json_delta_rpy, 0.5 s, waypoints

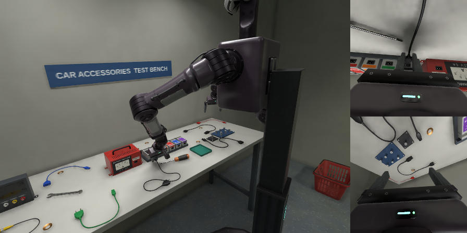R 399 -356 262, 30 -30 -91, 70 71 0, 110. L 540 150 33, 49 -11 -86, 22 97 0, 18. Base. Camera -208 772 610, 63 -72 -29, -76 -65 -5

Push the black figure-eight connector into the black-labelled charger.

{"right": {"position": {"x": 0.1, "y": 0.1, "z": 0.0}}, "left": {"position": {"x": 4.7, "y": -3.6, "z": 1.8}, "rotation": {"roll": -0.5, "pitch": -0.5, "yaw": 0.5}, "grip": 0.00}, "base": {"forward": 0.0, "left": -0.1, "turn_left": 0.0}}
